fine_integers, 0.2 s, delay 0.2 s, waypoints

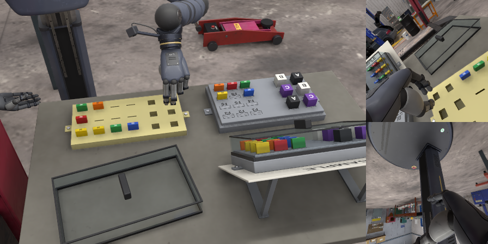R 60 -171 684, 5 98 20, -58 19 -80, 96, tips 15 -12 123, 21 106 124, 4 106 125, -13 107 122, -28 104 102. L 520 276 966, 4 -3 -100, -99 13 -4, 16, tips 15 -32 124, 24 -63 125, 6 -63 125, -10 -41 63, -22 -40 58. Base. Camera 1305 79 1666, -68 21 -70, 29 96 0
5970,-17107,68364,-13083,4574,4806,9600,1496,-1204,12306,2111,10566,12423,396,10634,12532,-1254,10670,12162,-2815,10437,10222,52033,27624,96593,-20641,23538,-670,1625,1458,-3152,12434,2362,-6276,12527,579,-6277,12490,-1003,-4095,6279,-2200,-3968,5765,0,0,0

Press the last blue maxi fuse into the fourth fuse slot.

5949,-17122,68401,-13059,4625,4736,9600,1492,-1200,12307,2112,10562,12425,393,10631,12533,-1256,10666,12164,-2816,10434,10224,53254,17851,94593,-20454,23860,-972,1606,1470,-3153,12438,2368,-6270,12479,574,-6200,12458,-1003,-4105,6554,-2177,-3968,5806,0,2,2
